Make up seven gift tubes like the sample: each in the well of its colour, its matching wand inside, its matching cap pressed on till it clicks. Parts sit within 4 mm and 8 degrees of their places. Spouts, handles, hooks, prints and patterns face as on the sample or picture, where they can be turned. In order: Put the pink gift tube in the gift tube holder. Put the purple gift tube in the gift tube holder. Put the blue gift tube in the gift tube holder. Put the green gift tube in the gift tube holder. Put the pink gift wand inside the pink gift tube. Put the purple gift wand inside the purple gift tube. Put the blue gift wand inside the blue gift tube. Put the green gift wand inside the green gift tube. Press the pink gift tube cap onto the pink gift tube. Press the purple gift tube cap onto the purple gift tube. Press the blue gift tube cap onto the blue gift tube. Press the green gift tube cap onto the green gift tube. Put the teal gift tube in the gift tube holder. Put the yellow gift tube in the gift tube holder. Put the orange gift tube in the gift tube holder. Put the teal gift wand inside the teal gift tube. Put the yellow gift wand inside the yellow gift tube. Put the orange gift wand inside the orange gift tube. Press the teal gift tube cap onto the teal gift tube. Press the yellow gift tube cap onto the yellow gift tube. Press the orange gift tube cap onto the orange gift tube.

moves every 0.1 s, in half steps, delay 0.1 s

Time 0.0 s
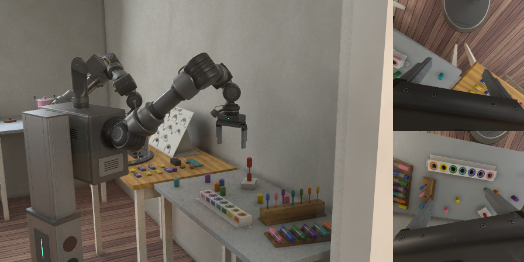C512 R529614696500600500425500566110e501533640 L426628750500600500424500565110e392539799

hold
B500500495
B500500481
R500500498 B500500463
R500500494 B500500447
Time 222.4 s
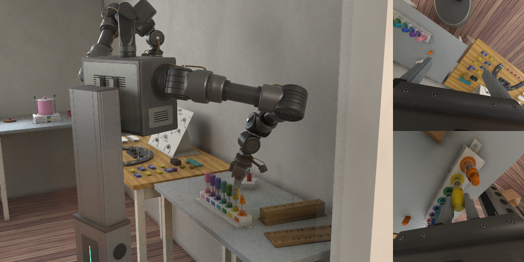C512 R531657676475597508469500405024e574560624 L449562763500600500426500568110e400481802

R500504500
R500516502
R498524502
R498526500
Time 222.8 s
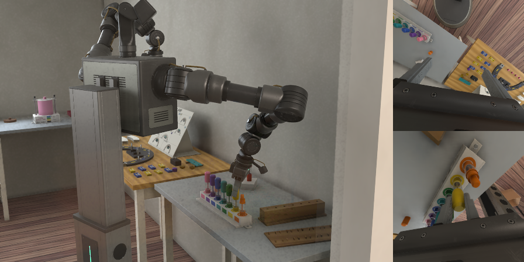C512 R531658676475597508469500405024e574560624 L449561763500600500426500568110e400481802

R498530498
R500530498
R502518500
R502496498
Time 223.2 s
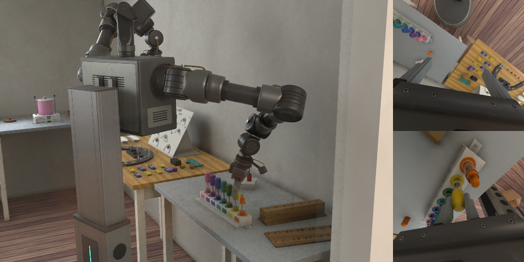C512 R531659676476597508469500405024e574560624 L449562763500600500426500568110e400481802

R502486498
R502486500
R500490500
hold
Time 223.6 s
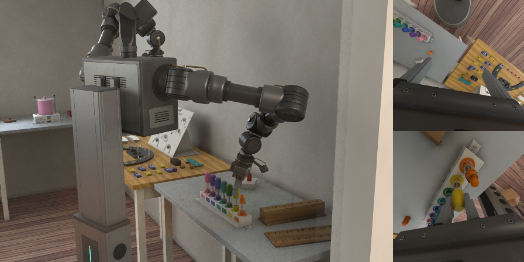C512 R531657675475596508469500405024e574559623 L450562763500600500426500568110e400481802

hold
hold
hold
hold
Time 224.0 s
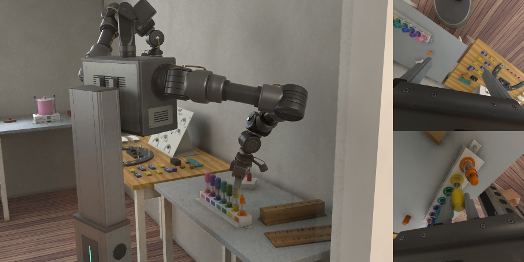C512 R531657676475597508469500405024e574559623 L450562763500600500426500568110e400481802

hold
R500506500
R500512500
R500512500
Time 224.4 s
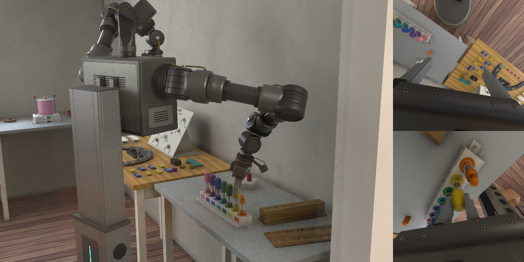C512 R531657676475597508469500405024e574559623 L449561763500600500426500568110e400481802

hold
hold
hold
R500500500500500500513
hold
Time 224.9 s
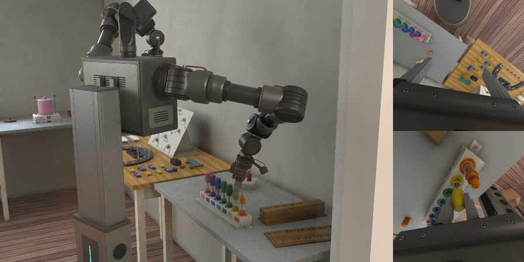C512 R531659675475597508469500405024e573560623 L450562763500600500426500568110e400481802

hold
hold
R498496500
R498484500
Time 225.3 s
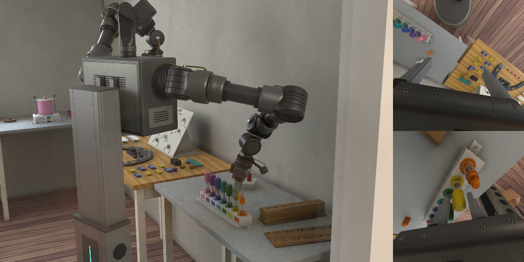C512 R531658676475596508469500405037e573560623 L450562763500600500426500568110e400481802

R500468502
R500454508
R495446518
R490452548e514474549
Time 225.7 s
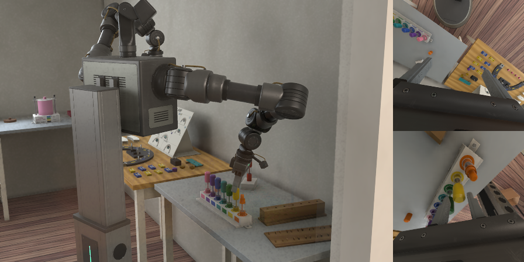C512 R531650677475597508469500405037e574556623 L450561763500600500426500568110e400481802

R485466579e519480591
R482480603
R480490613
R480498615
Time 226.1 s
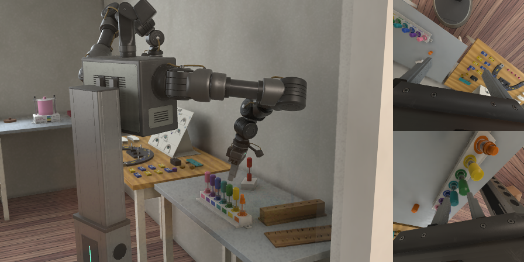C512 R528646695475597508469500405037e577554643 L450562763500600500426500568110e400481802

R478504611
R480510609
R480514611
R480518611
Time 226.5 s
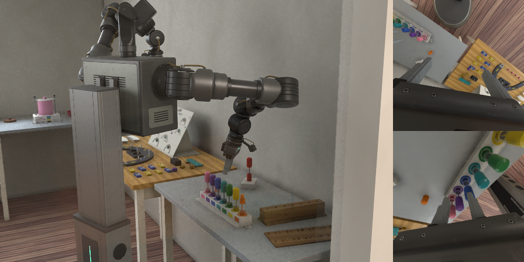C512 R524647717475597508469499405037e574557666 L449561763500600500426500568110e400481802

R480522609e466512603
R480528609
R480534607
R480542603
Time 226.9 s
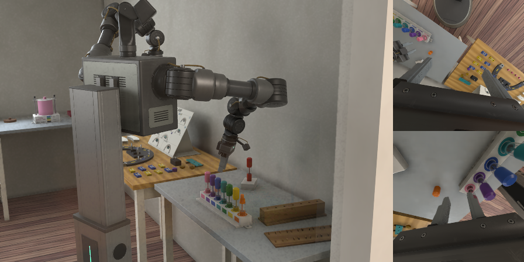C512 R519653738475596507469499405037e566560686 L449562764500600500426500568110e400481802

R482550599
R485562587
R487572570
R492564544
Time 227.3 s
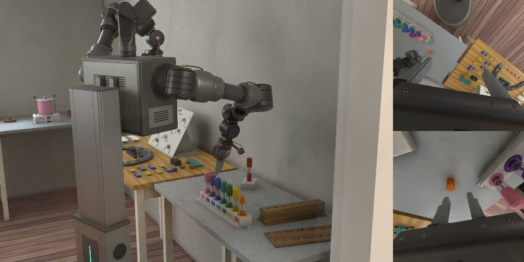C512 R516662754475596507469499405037e558566698 L449562763500600500426500568110e400481802

R497550520
R502526504
R502510498
hold
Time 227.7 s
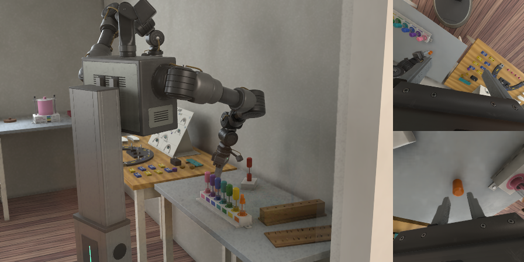C512 R516670759475596508469500405037e551572703 L449562763500600500426500568110e400481802

hold
hold
R500526498
R500550496
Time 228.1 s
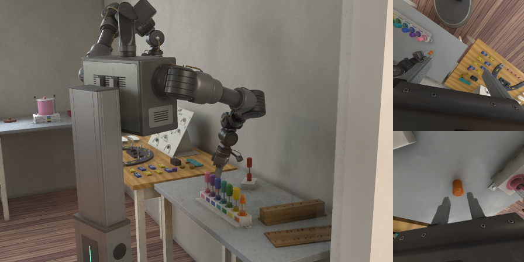C512 R516672758475597508469500405037e551573703 L449562764500600500426500568110e400481802

R498558496
R500544500e484522505
R500526500
hold
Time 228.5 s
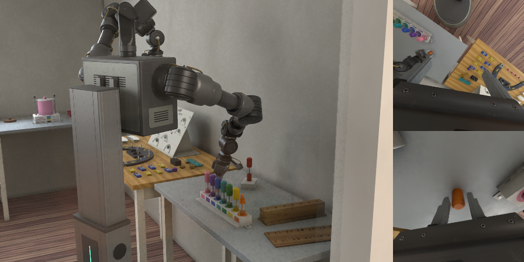C512 R516681758475596508469500405037e548578703 L450562763500600500426500568110e400481802

R500500500
hold
hold
R500500500500502500463
hold
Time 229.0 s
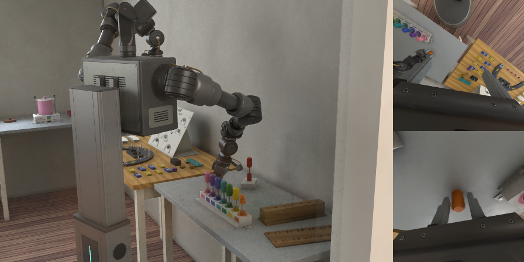C512 R516681758475597508469500405037e548579704 L450562763500600500426500568110e400481802

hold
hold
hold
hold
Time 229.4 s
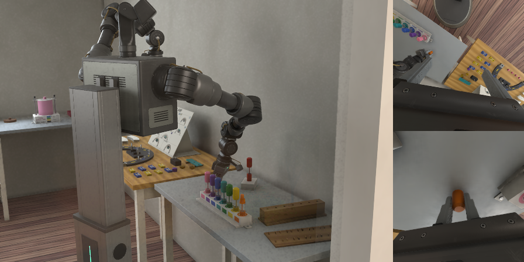C512 R516681758475597508468500405024e548579704 L449562763500600500426500568110e400481802

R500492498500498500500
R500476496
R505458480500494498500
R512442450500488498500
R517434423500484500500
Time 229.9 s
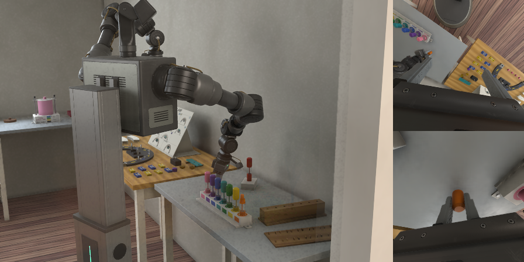C512 R516676756476597508471500404025e553574700 L449562764500600500426500568110e400481802

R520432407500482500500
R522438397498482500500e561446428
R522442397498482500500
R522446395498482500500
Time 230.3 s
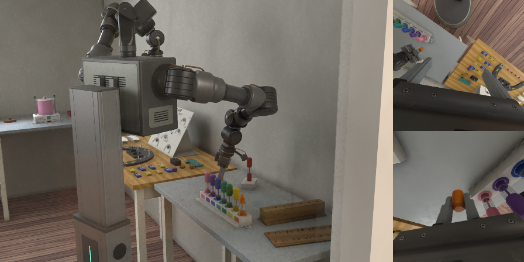C512 R520664740476597506481501402024e562567690 L450562763500600500426500568110e400481802

R522448393498482500500
R522452391498482502500
R522454389498480502500
R524458389500480502500e528460407
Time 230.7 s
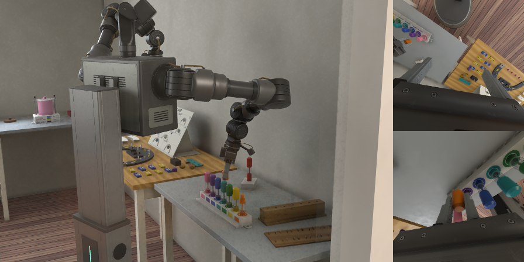C512 R525653717475597502494500400024e573556669 L449562764500600500426500568110e400481802

R524460389500482500500
R524464387498482500500
R522468387498482500500
R522474385498482502500
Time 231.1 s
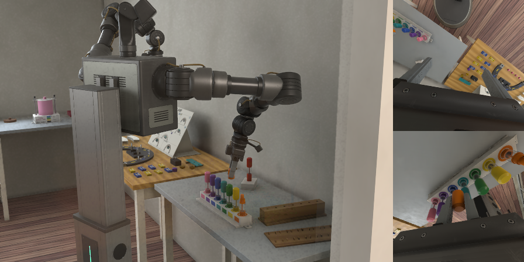C512 R529646698475597499505501400024e577551653 L450562763500600500426500568110e400481802

R524480385500482502500
R524496387500484502500
R522516395500488500500
R517532417498492500500e483510423
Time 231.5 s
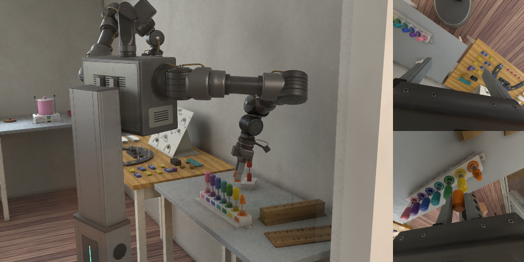C512 R534643673474597496518501402024e575548625 L450562763500600500426500568110e400481802

R510540452e491512466
R505534482
hold
hold
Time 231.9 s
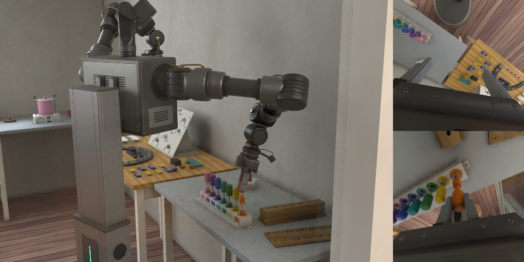C512 R536650664475597495521500402024e574551620 L450562763500600500426500568110e400481802

hold
hold
hold
hold
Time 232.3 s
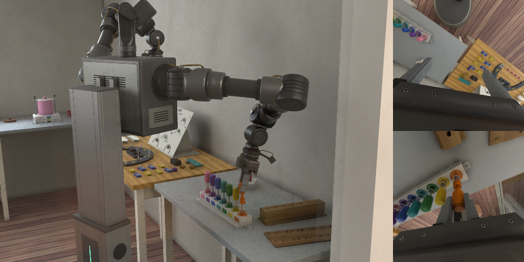C512 R536649664475597495520500402024e574550620 L449561763500600500426500568110e400481802

R502512500497500516500
R504524500493500530500
R508528500493500540500
R508524500493500538500
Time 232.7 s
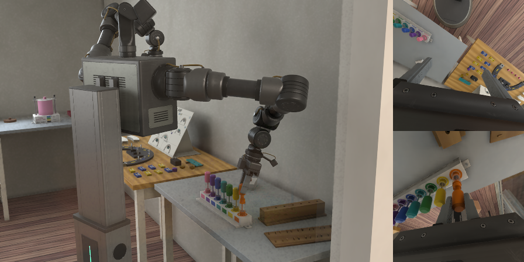C512 R537652664463592492520500402024e574553622 L449562763500600500426500568110e400481802

R506516500495500526500
R502508502
R494502500
R486502497502500496500
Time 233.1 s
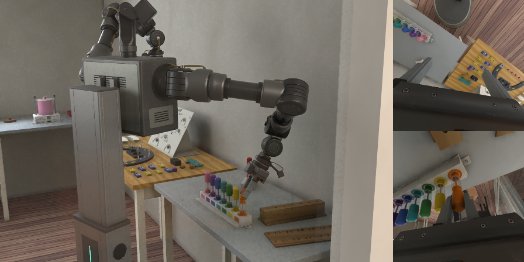C512 R538655664449586489521500402024e575555625 L450562763500600500426500568110e400481802

R486504495505500484500
R492508498505500470500
R500510500507500462500
R502512500507500462500
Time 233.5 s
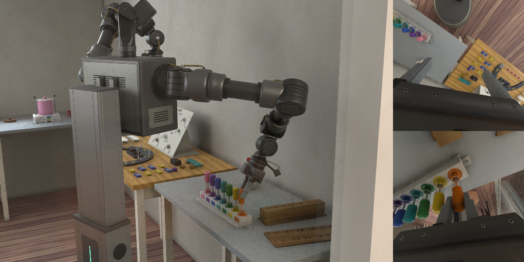C512 R536656664461592492521500402024e574555623 L450562763500600500426500568110e400481802

R502506502507502474500
R500502502
R500500500500500498500
hold
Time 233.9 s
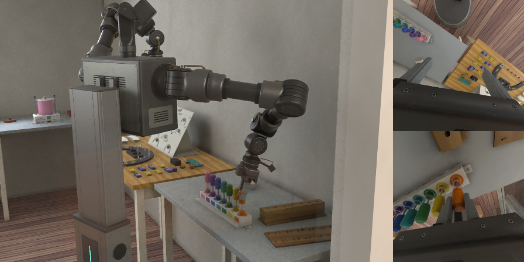C512 R536658664475597495520501402024e574555621 L449562763500600500426500568110e400481802

hold
hold
R498510500
R498520500
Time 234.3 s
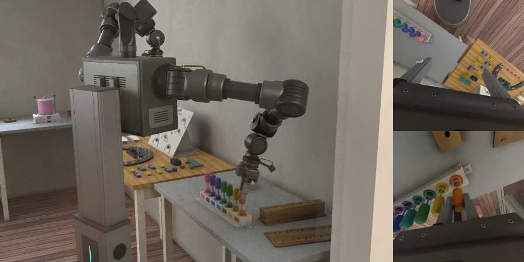C512 R536658664475597495520500402024e574555622 L450562763500600500426500568110e400481802

R498526500
R498530498
R498530498
R500526496
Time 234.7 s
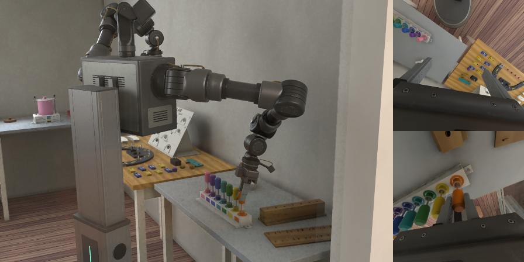C512 R536659664476597495521500402024e574556623 L449561763500600500426500568110e400481802

R502508496
R504490496e500486494
R502486498e500488496
Re500492498
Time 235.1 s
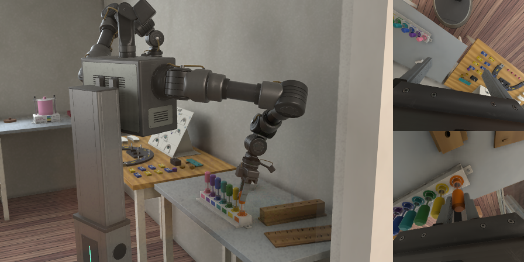C512 R536659664475597495520500402024e574556622 L449562763500600500426500568110e400481802

hold
hold
R500498500
hold
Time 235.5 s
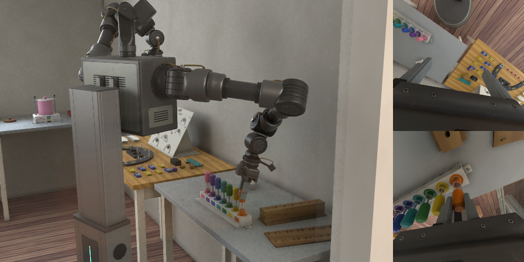C512 R536657664475597495520500402024e574555622 L449561763500600500426500568110e400481802

hold
R500504500
R500512500
R498512500
